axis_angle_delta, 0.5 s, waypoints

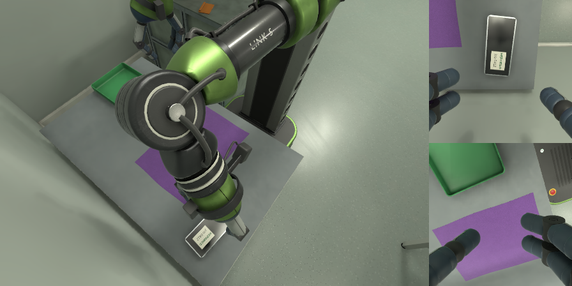R 433 -114 239, 0 1 -100, -96 28 1, 37, tips 0 -28 145, 12 27 147, -12 27 147. L 660 227 215, -1 0 -100, 9 100 0, 74, tips 0 46 146, 12 -45 146, -12 -45 146. Base. Camera 730 287 619, -39 -30 -87, -62 78 0

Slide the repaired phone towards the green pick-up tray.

right position: -0.1 0.6 0.1; rotation: -1.00 -0.05 0.01 0.4; gripper: 3.8; thumb: 0.0 0.0 0.0; index: 0.0 0.0 -0.1; middle: 0.0 0.0 -0.1
left position: -0.1 0.6 -0.1; rotation: -0.84 -0.55 0.01 0.8; gripper: 7.4; thumb: 0.0 0.1 0.0; index: 0.0 0.0 0.0; middle: 0.0 0.0 0.0
